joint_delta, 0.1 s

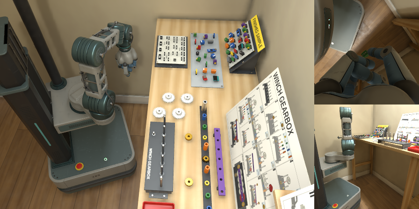R joints 62 -115 -3 122 1 61 73, 314 83 678, 0 0 -100, 93 -36 0, 0, tips 0 14 139, 17 0 160, 0 -20 98, -17 0 160. Torso joints 271. Base. Camera 178 -912 1725, 17 57 -81, 96 -29 -1

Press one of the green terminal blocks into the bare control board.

R501499504504500492500500t500504497i497500499m500497499r503500499 T525 B500500500
